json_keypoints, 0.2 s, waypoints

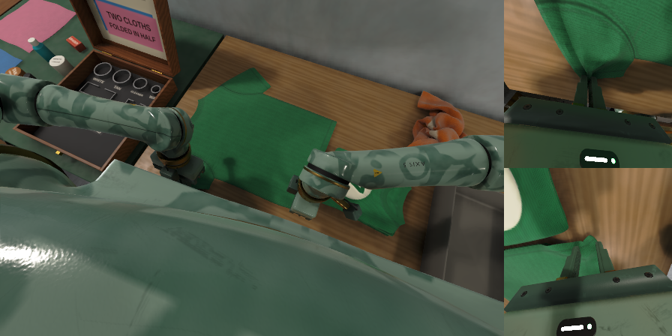R 272 -57 34, 0 0 -100, -100 6 0, 29. L 210 245 22, -26 2 -96, -5 -100 0, 5. Base. Head 20 69. Camera 124 19 554, 34 12 -93, 34 -94 0
{"right": {"points": [272.1, -57.8, 153.9, 296.6, -58.8, 33.9, 247.6, -55.9, 33.9]}, "left": {"points": [241.3, 242.4, 138.1, 209.0, 232.1, 22.4, 210.3, 257.1, 22.5]}, "base": [0.0, 0.0, 0.000], "head": [0.351, 1.199]}

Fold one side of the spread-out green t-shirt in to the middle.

{"right": {"points": [274.3, -58.1, 139.2, 298.9, -59.0, 19.2, 249.9, -56.2, 19.2]}, "left": {"points": [241.2, 242.4, 138.2, 208.9, 231.3, 22.4, 210.2, 257.9, 22.5]}}
